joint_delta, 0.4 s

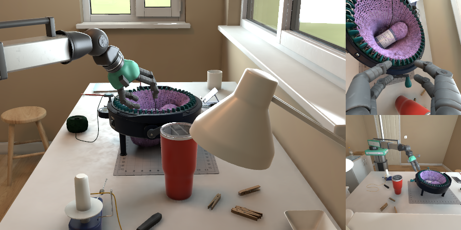R joints -49 151 151 -8 -49 48, 685 696 228, 50 42 -75, 85 -6 53, 48, tips 18 -32 147, 18 32 147, -18 32 147, -18 -32 147. Torso joints 833. Camera 736 -436 580, 3 94 -34, 100 -3 0

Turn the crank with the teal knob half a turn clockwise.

R531492492424484476500t500500500i500500500m500500500r500499501
